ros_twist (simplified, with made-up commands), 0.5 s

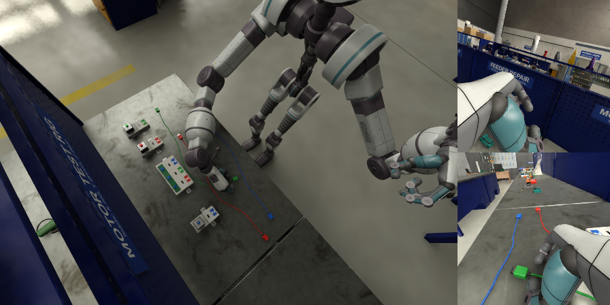R 625 196 864, -52 19 -84, 35 94 -1, 18, tips 24 31 133, 25 85 135, 8 55 92. L 422 563 1436, 70 -43 -58, -66 -70 -27, 17, tips 24 -32 133, 26 -85 135, 9 -55 93. Base. Camera 887 359 1969, -30 -25 -92, -77 64 8

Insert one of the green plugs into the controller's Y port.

right_twist: {linear: {x: -0.012, y: -0.006, z: 0.010}, angular: {x: 0.00, y: 0.00, z: 0.00}}
right_gripper: {position: 0.018}
right_thumb: {thumb_x: 0.000, thumb_y: 0.000, thumb_z: 0.000}
right_index: {index_x: 0.000, index_y: 0.000, index_z: 0.000}
right_middle: {middle_x: 0.000, middle_y: 0.000, middle_z: 0.000}
left_twist: {linear: {x: 0.000, y: 0.000, z: 0.000}, angular: {x: 0.00, y: 0.00, z: 0.00}}
left_gripper: {position: 0.017}
left_thumb: {thumb_x: 0.000, thumb_y: 0.000, thumb_z: 0.000}
left_index: {index_x: 0.000, index_y: 0.000, index_z: 0.000}
left_middle: {middle_x: 0.000, middle_y: 0.000, middle_z: 0.000}
cmd_vel: {linear: {x: 0.000, y: 0.000}, angular: {z: 0.000}}
